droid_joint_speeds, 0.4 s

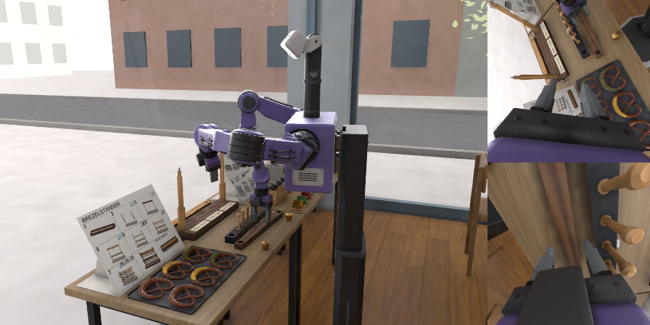R joints 120 -12 6 133 -7 16 -63, 280 -200 55, 0 0 -100, 97 -26 0, 58. L joints 126 68 60 131 101 59 -108, 411 114 354, 13 -58 -81, -53 65 -55, 46. Torso joints 826. Base. Camera -69 1631 792, 22 -94 -24, -97 -22 -1

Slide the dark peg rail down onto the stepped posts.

[-0.26, -0.04, -0.05, -0.18, -0.02, 0.09, 0.00, 0.38, 0.00, 0.01, 0.00, 0.01, 0.00, 0.00, 0.00, 0.51, 0.000, 0.000, 0.000, 0.000]
